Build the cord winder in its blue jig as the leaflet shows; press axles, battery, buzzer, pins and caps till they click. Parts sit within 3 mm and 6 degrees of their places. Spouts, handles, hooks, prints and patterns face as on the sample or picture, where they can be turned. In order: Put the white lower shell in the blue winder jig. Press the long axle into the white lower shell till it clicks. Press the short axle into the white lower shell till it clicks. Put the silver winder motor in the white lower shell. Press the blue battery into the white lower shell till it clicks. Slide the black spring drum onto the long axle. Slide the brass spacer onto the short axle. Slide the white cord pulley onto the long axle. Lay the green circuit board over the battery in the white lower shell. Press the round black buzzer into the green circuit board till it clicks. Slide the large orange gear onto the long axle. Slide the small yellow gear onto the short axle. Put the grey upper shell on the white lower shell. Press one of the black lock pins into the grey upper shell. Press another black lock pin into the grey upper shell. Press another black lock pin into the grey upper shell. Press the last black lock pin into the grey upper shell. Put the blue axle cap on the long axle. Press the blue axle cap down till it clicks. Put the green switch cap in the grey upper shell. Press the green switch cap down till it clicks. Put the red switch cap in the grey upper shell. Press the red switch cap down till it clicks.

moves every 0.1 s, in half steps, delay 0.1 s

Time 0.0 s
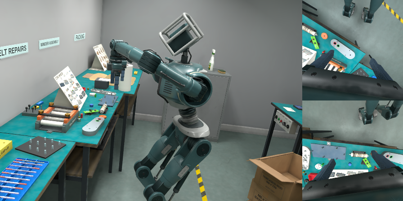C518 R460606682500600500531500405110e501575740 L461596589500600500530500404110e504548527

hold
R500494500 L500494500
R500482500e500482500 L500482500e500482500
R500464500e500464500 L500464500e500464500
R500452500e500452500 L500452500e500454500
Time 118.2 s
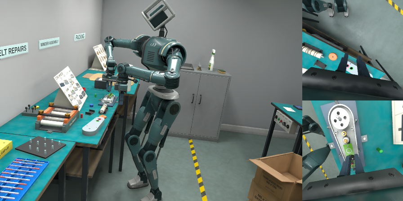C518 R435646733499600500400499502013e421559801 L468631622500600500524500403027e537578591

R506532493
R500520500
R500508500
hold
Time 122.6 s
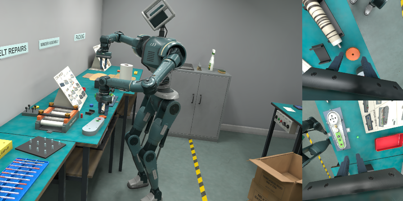C518 R419605747500600500400500503022e436548821 L440657640500600500573501432055e509595609

L502528499
L500524500
L500516500
hold
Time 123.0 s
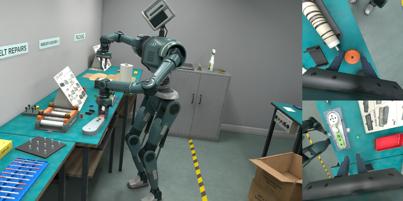C518 R419605747500600500400500503022e436548821 L440663640500600500573500432055e509597610

hold
L500498500502500500485
hold
L500500500
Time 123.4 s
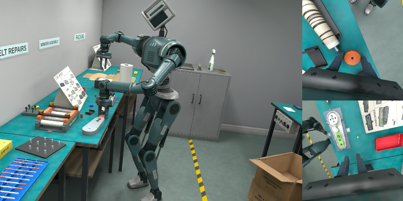C518 R419605747500600500400500503022e436548821 L440663640500600501573501432050e509597610

hold
hold
L500500500500500500493
hold
L500500500500500500504
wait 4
L500482500500498500500
L498462500498494500500
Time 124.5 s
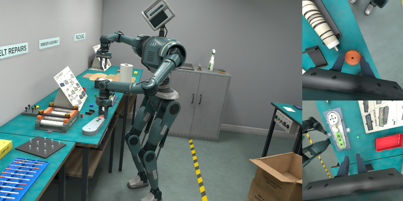C518 R419605747500600500400500503022e436548821 L440663640500600501573501432044e509597610

L496450501498482500500
L494448507500472500500
L495452528500466500500
L495458552500464500500e479508519
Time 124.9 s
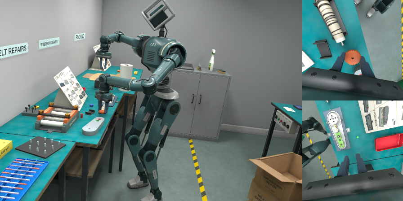C518 R419605747500600500400500503022e436548821 L439653641499600500583501444044e508595608

L494466581500462500500
L494470599500464498500
L496474610500464500500
L495478612500464500500
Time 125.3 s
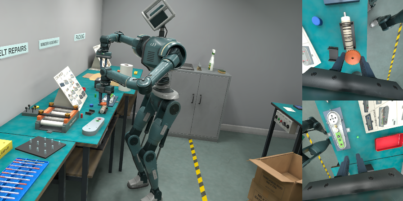C518 R419605747500600500400500503022e436548821 L438645659500600500595500468044e502597615

L495484614502464500500
L495490614502464500500e451504566
L497494613500464500500e454502571
L496498610500464500500e459502576
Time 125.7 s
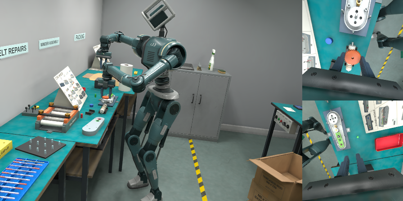C518 R419605747500600500400500503022e436548821 L437642683500600501600500494044e492599628

L494504608500464500500e460492572
L496510598502468500500
L497514569502478500500
L498520541500486500500
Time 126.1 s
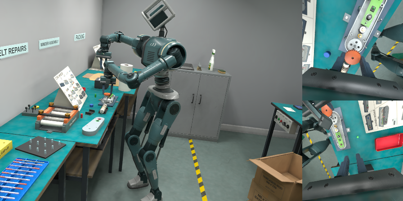C518 R419605747500600500400500503022e436548821 L436643704500600501598500518044e483598644

L498514518
hold
hold
hold
L502502500
